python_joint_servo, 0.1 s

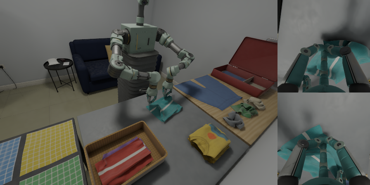R joints 74 31 -101 105 -136 89 108, 443 -124 847, 0 0 -100, -56 83 0, 0, tips 0 -7 145, 4 1 148, -6 2 147. L joints 67 22 -92 102 -144 101 110, 435 58 847, 0 0 -100, 51 86 0, 0, tips 0 9 146, 5 -3 146, -8 -3 146. Torso joints 437. Base. Camera 963 -643 1492, -63 48 -61, 55 83 8
right.servo_j([1.293, 0.536, -1.771, 1.831, -2.368, 1.562, 1.882])
right.gripper.move(0.000)
right.move_thumb(0.000, -0.007, 0.145)
right.move_index(0.004, 0.001, 0.148)
right.move_middle(-0.006, 0.002, 0.147)
left.servo_j([1.175, 0.389, -1.613, 1.783, -2.522, 1.761, 1.920])
left.gripper.move(0.000)
left.move_thumb(0.000, 0.009, 0.146)
left.move_index(0.005, -0.003, 0.146)
left.move_middle(-0.008, -0.003, 0.146)
torso.move(0.437)
base.move(0.000, 0.000, 0.000)

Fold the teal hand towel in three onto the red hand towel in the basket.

right.servo_j([1.331, 0.543, -1.752, 1.851, -2.342, 1.600, 1.890])
right.gripper.move(0.044)
right.move_thumb(0.000, 0.020, 0.126)
right.move_index(-0.031, -0.018, 0.110)
right.move_middle(0.030, -0.017, 0.111)
left.servo_j([1.223, 0.384, -1.605, 1.785, -2.488, 1.797, 1.893])
left.gripper.move(0.038)
left.move_thumb(0.000, -0.018, 0.126)
left.move_index(-0.028, 0.016, 0.113)
left.move_middle(0.027, 0.016, 0.114)
